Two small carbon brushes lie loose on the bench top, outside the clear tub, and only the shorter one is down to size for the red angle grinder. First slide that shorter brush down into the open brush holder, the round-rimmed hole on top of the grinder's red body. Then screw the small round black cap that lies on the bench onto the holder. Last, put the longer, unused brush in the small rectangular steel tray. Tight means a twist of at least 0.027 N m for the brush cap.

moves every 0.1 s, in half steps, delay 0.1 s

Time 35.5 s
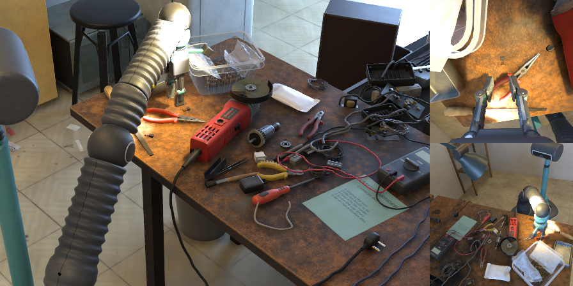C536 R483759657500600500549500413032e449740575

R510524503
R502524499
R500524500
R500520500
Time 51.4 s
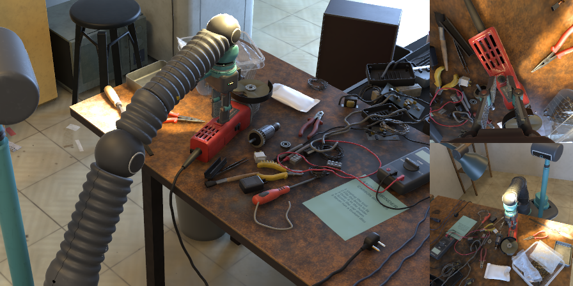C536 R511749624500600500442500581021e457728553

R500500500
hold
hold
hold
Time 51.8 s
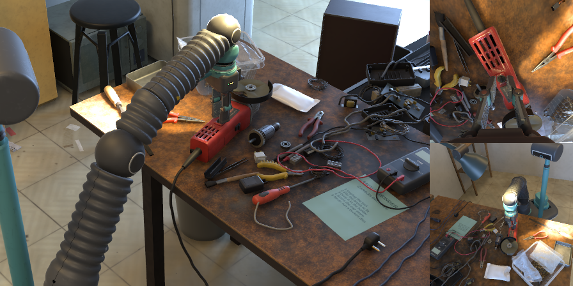C536 R512750624500600500442500581018e457728553

hold
hold
hold
R500508500
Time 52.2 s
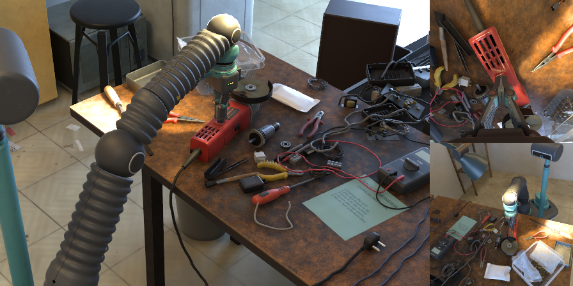C536 R512750624500600500442500581000e457728553

R500518500
R500524500
R501528502
R502530503
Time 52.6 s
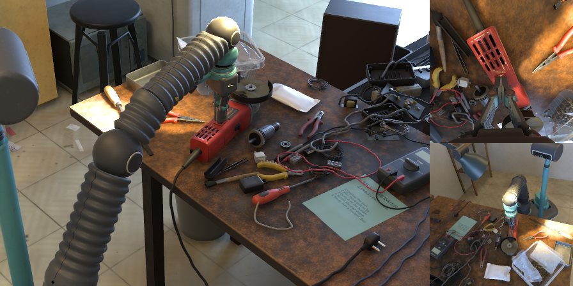C536 R511751624501600501442500581000e456727552

hold
hold
R502530503497548502500
R502530503497596502500
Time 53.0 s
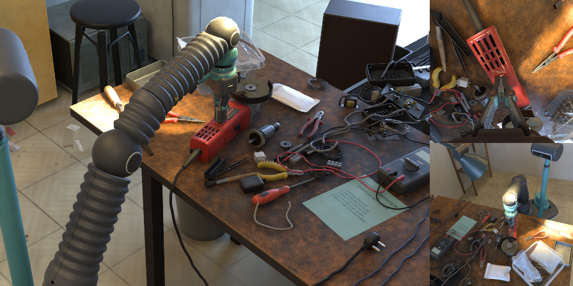C536 R511751624501600501445500584000e456727552

R502530503500616503500
R502530503500618503500
R504530505498620504500
R504530505497620502500
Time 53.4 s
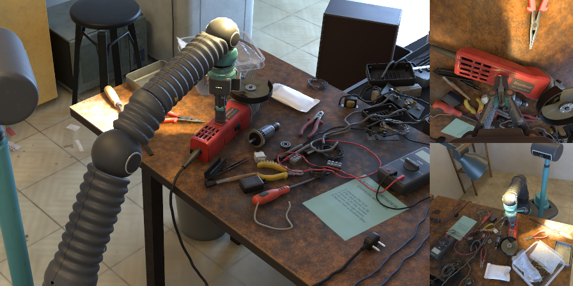C536 R511751624501600502526498597000e456727552

R504530505497620502500
R504530505500620503500
R504530505500618503500
R504530505497618502500
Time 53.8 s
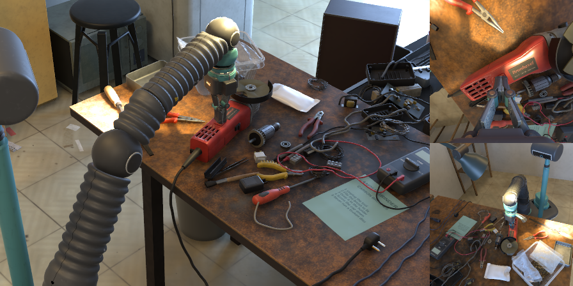C536 R511751624501600501591499541000e456727552

R504530505497620502500
R504530505500620503500
R504530505500620503500
R504530505500620503500
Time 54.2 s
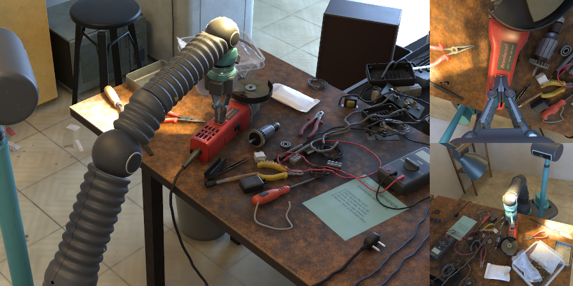C536 R511751624501600501590500457000e456727552

R504530505498618501500
R504530505498618501500
R504528505498620504500
R505528504500620503500
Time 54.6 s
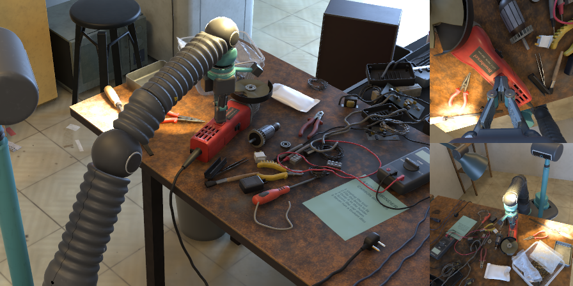C536 R511751624501600501525500403000e456727552

R505528504500620503500
R505528504498620501500
R504528505498618501500
R504528505498618501500
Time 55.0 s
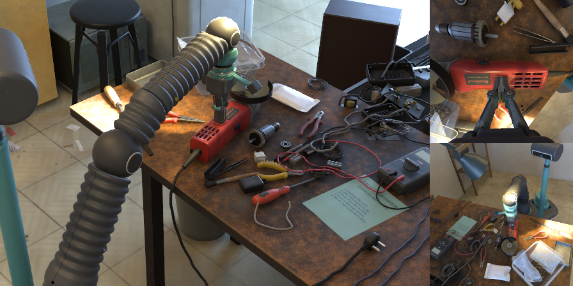C536 R511751624501600501441501419000e456727552

R502528503500620503500
R504528502500620503500
R504528502500620503500
R502526503497612502500
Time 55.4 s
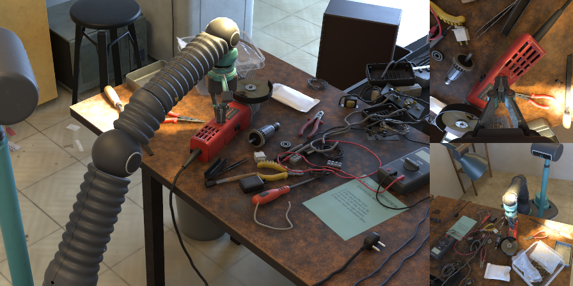C536 R511751624501600501400501493000e456727552

R502518503497570502500
R501510502498526501500
R500500500
R500492500500494500500
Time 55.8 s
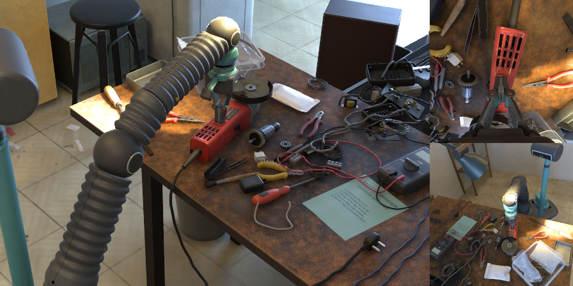C536 R511751624500600500406500535000e457727552

R499492498500452500500
R499496498500408500500
R502500499500386500500
R502500499500382500500
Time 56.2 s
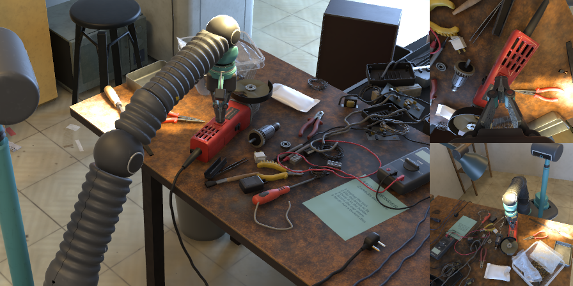C536 R511750624500600500400500490000e457728553

R500500500500382500500
R500500500500384500500
R500502500499384498500
R500500500499382498500
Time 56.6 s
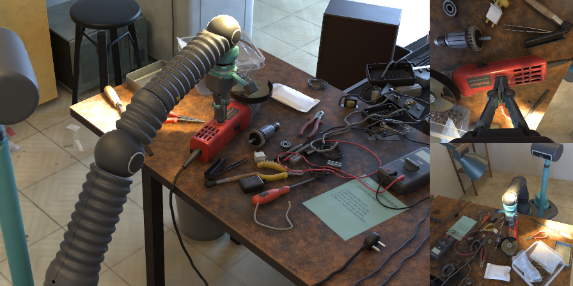C536 R512750624500600500444500417000e457728553

R499500498500382500500
R500500500500382500500
R500500500500382500500
R500500500500382500500
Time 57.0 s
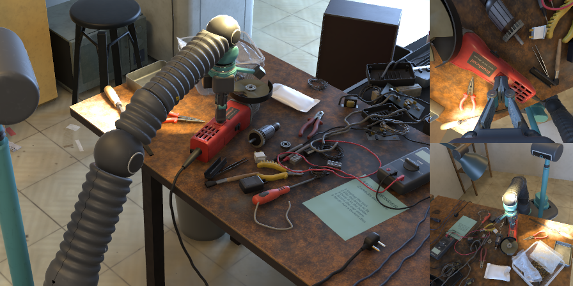C536 R511750624500600500528500404000e457728553

R500500497500382500500
R499500498499382498500
R500500500499382498500
R500500500500382500500
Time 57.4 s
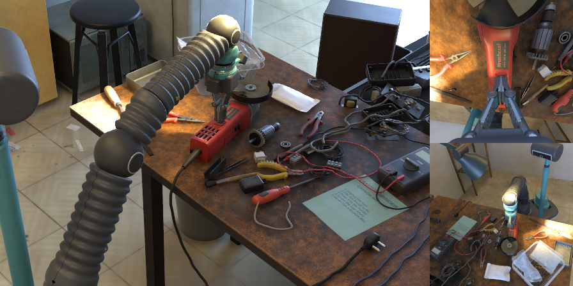C536 R511750624500600500592500460000e457728553

R500500500500384500500
R500500500500384500500
R500500500500382500500
R500500500500382500500
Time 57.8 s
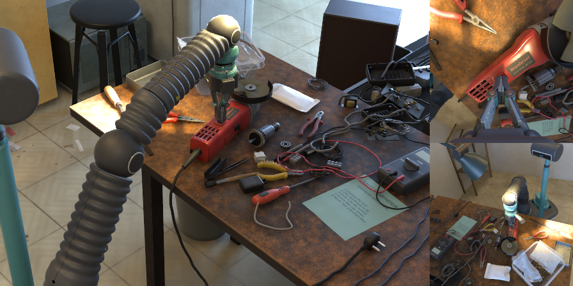C536 R512750624500600500590500544000e457728553

R499500498499382498500
R500500500499382498500
R500500500500382500500
R500500500500382500500
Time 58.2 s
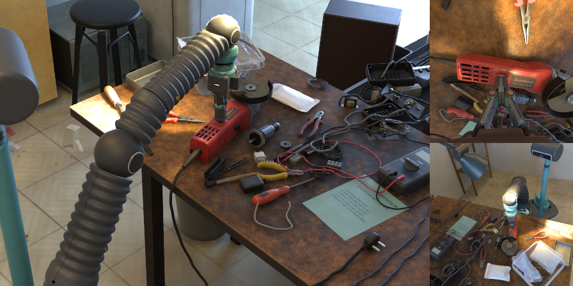C536 R511750624500600500523500597000e457728553

R500500497500382500500
R500502500500390500500
R500508500500432500500
R500514500500476500500
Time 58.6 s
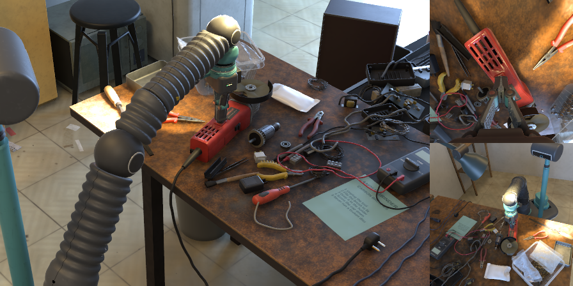C536 R512751624500600500446500584000e457728553

R501518502
R502526503
R502528503
hold
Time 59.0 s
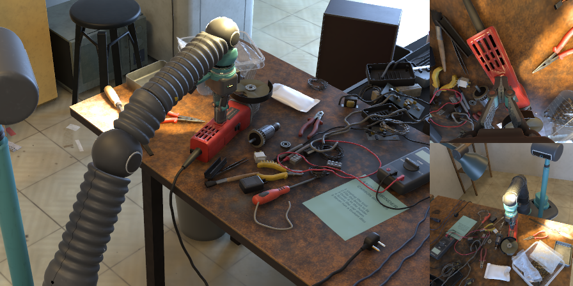C536 R511751624501600501442500581000e456727552

hold
R504528505498548501500
R504528505500598503500
R504528505500618503500
R504528505498620504500
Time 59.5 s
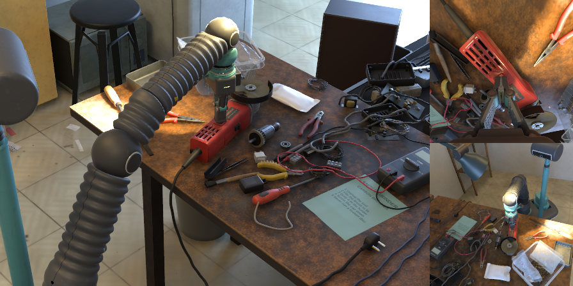C536 R511751624501600501472499596000e456727552

R504528505497620502500
R502528503498620501500
R502528503498620501500
R504528502500620503500
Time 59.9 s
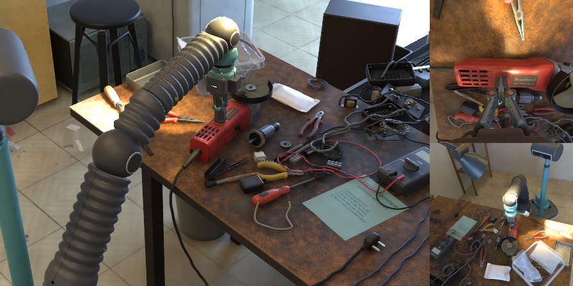C536 R511751624501600501556499583000e456727552

R502528503498620504500
R502528503498620504500
R502528503497622502500
R502528503498622501500
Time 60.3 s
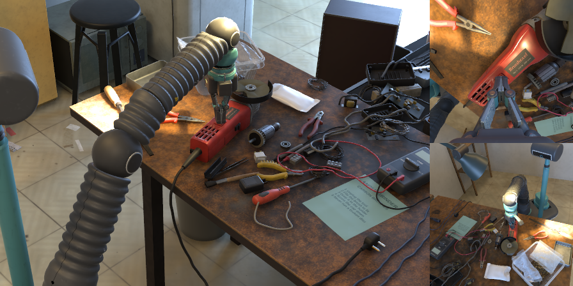C536 R511751624501600501599499511000e456727552

R502528503500620503500
R502528503500620503500
R502528503498620504500
R502528503498620504500
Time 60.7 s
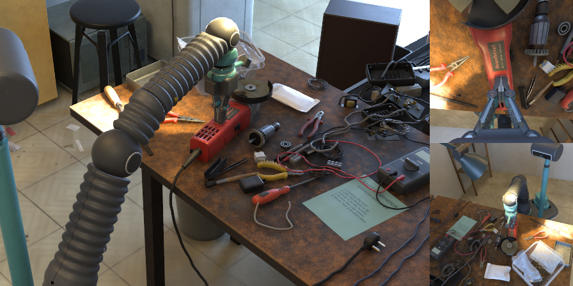C536 R511751624501600501572500430000e456727552

R502528503500620503500
R502528503498620501500
R504528505497620502500
R504528505498622504500
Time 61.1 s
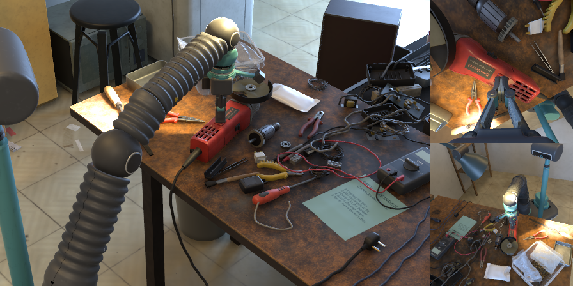C536 R511751624501600501493501400000e456727552

R504528505500622503500
R504528505500620500500
R504528505498620501500
R504528505500620503500
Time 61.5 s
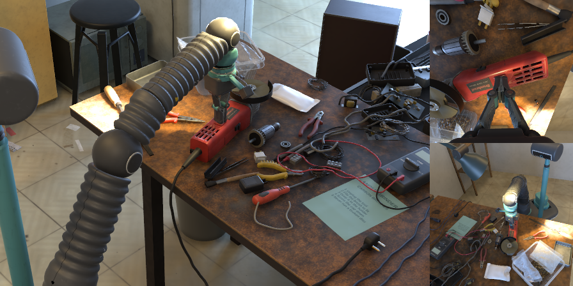C536 R511751624501600501419501442000e456727552

R502528503500620503500
R502526503498612501500
R502518503498572501500
R501510502498530501500
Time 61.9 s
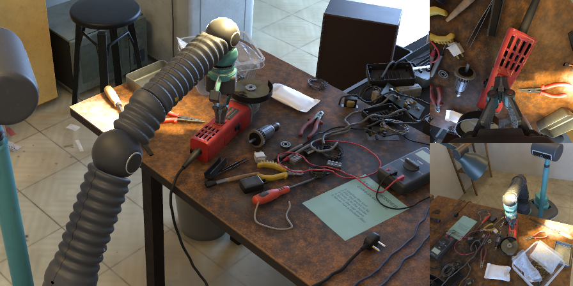C536 R511751624501600501403501523000e456727552

R500500500
R500494500
R500492500
hold
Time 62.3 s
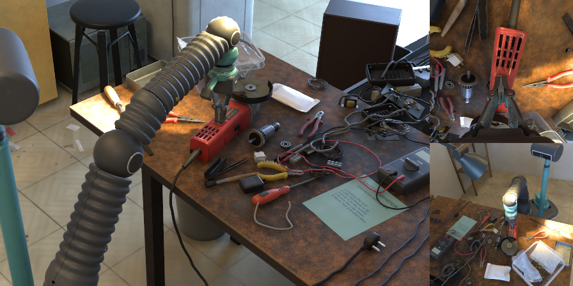C536 R511751624500600500406500535000e457728553

hold
hold
R500500497498456501500
R500500497498412501500
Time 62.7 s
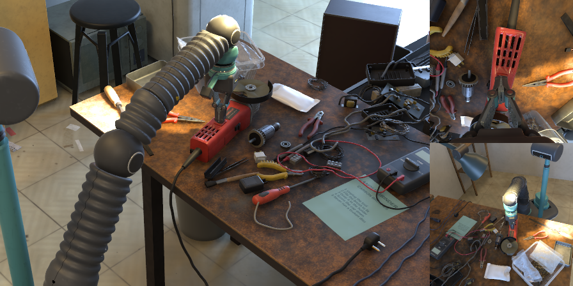C536 R511750624500600500405500532000e457728553

R502502499497394500500
R502500499497394500500
R502500499496394498500
R502500499498394497500
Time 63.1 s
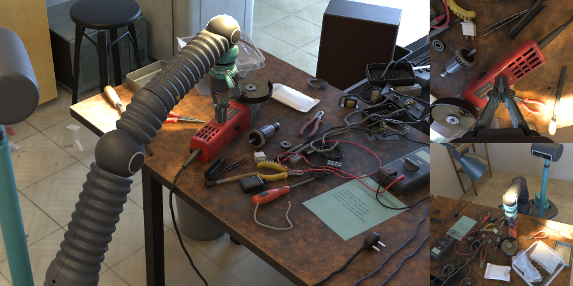C536 R512750624501600498410500456000e457728553

R502500499498392497500
R503500500498392497500
R502500503498394497500
R502500503499394498500
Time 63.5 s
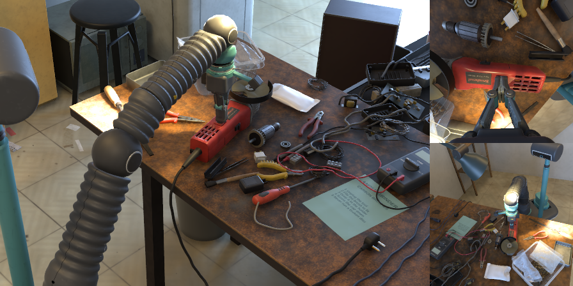C536 R512750624505600499469500405000e456727553

R502500503500394497500
R502500503500394497500
R498500504500392497500
R498500504502392496500
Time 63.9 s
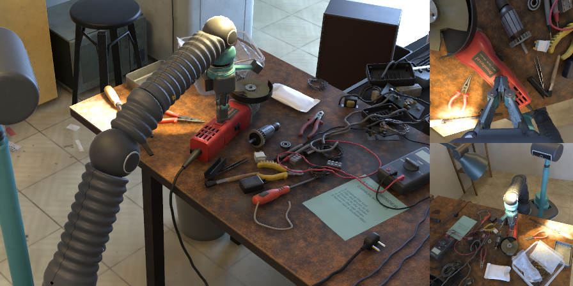C536 R513750625506600503545500411000e455726551

R497498502503394498500
R498498504503394498500
R495500504502394499500
R494500502503394500500
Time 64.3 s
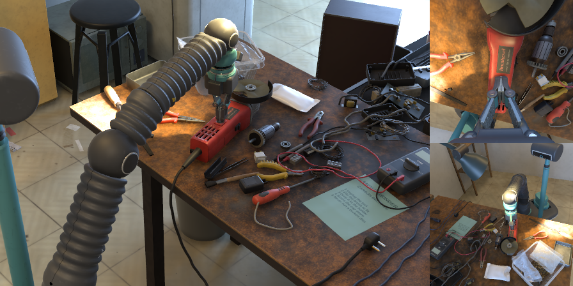C536 R512750626503600509595500470000e454725549

R494500502503394500500
R493500500503392500500
R492500499503392500500
R492500496504394502500
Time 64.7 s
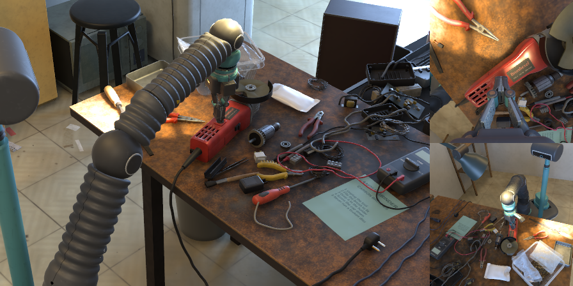C536 R510750626495599510588500547000e456726550

R492498493502394503500
R495500494501400502500
R498506497501438502500
R499510498500478500500
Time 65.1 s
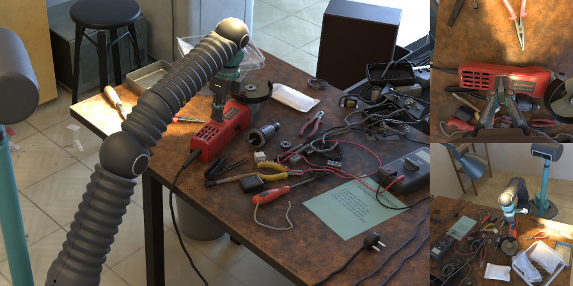C536 R509750625487599505534500594000e459729553

R500514500
R501516502500500500500
R501522502
R501528504498506501500
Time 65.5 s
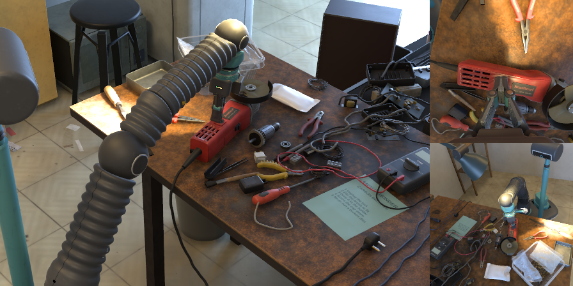C536 R509751625488599505530499596000e459728552

R503530508498536504500
R504530509498568504500
R506530511500584503500
R507530510500588503500
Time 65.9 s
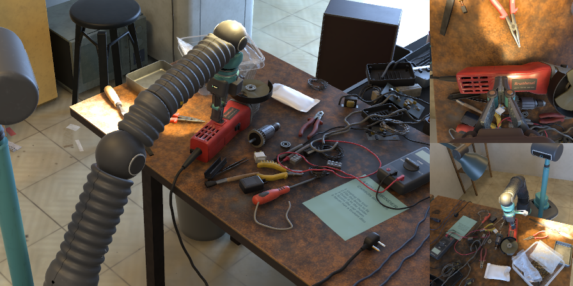C536 R509751626490599509559499581000e458727551

R508530511499590506500
R510530510499588506500
R510530507500588503500
R510530507501588502500
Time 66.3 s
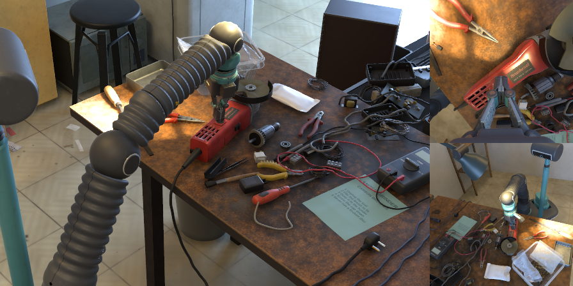C536 R511751627497599513595499530000e456725549

R512530506500588503500
R511530504500588503500
R511530502500588503500
R511530502501588502500
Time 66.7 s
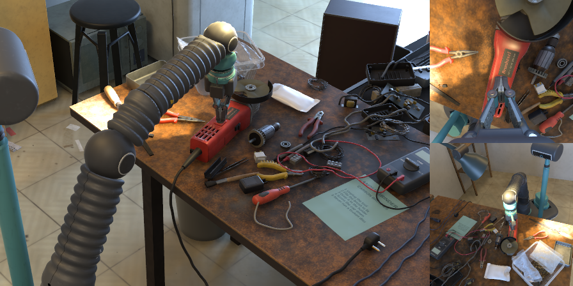C536 R512751627505599513594499467000e453724547

R511530502501588502500
R510530500500588500500
R509530498498588501500
R509530498498588501500
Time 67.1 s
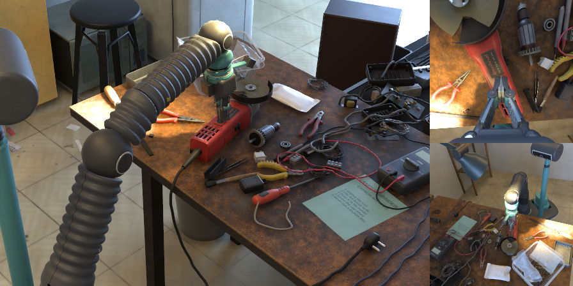C536 R514751625512599507549500413000e452723548

R508530497500588500500
R506530495500588500500
R506530495498588501500
R505528496498590501500
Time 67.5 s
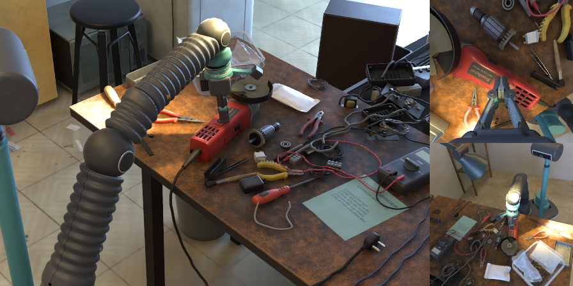C536 R514751624514599501496501400000e452724549

R504528495497590500500
R502528496497588500500
R499528496497588500500
R499528496497582500500
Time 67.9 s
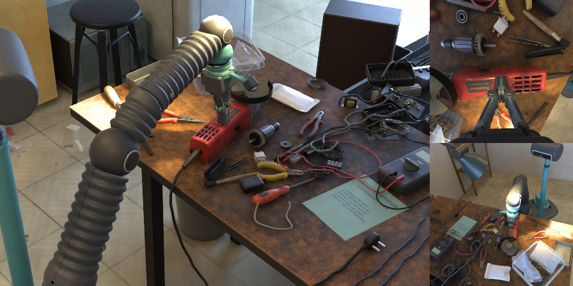C536 R513751623511599492437501423000e455727553

R499518498497554500500
R500508500
R500500500
R499492498
